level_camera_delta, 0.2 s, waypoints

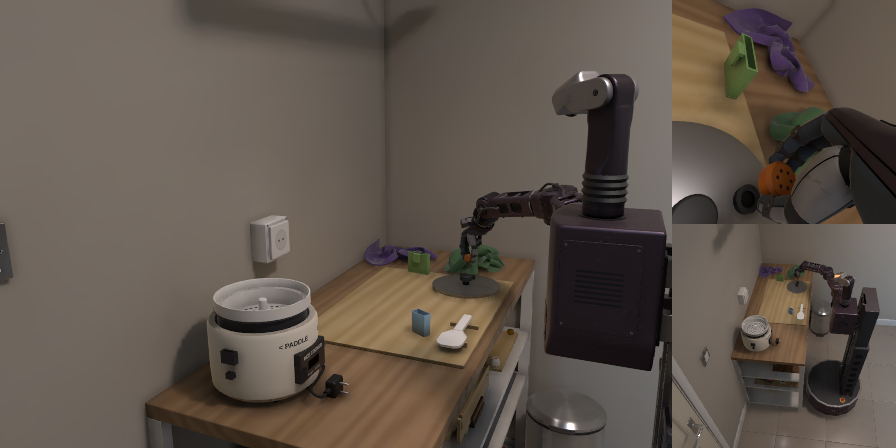R 389 497 1675, 0 100 0, -23 0 97, 24, tips 12 19 104, 21 56 106, 4 57 105, -8 35 47, -18 35 43. Base. Camera 588, -1 22 97, 100 3 0

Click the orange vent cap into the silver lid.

R502512500500500500485t502521493i497487496m501489495r500501499l500500500 B500500500
